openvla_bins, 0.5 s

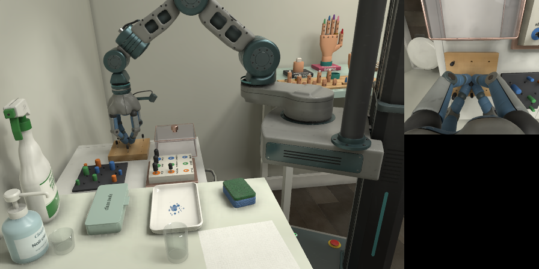R -248 11 1083, 5 92 40, -65 33 -69, 7, tips 0 -13 158, 12 0 159, 0 13 158, -15 0 158. Base. Camera 485, -4 -92 -40

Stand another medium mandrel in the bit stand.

150 89 84 128 128 129 0 128 132 124 114 128 121 128 118 121 142 128 121 128 128 128
